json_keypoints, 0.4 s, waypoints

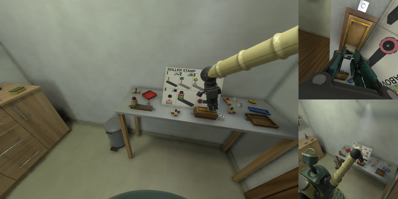R 681 -384 894, -6 -38 -92, 99 -14 0, 24. Camera 138 5 1317, 81 5 -58, 6 -100 0
{"arm": {"points": [687.7, -337.3, 1004.3, 659.1, -380.4, 893.8, 702.7, -386.6, 893.7]}}

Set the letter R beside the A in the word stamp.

{"arm": {"points": [687.9, -337.4, 1004.4, 653.7, -379.6, 893.9, 708.3, -387.5, 893.8]}}
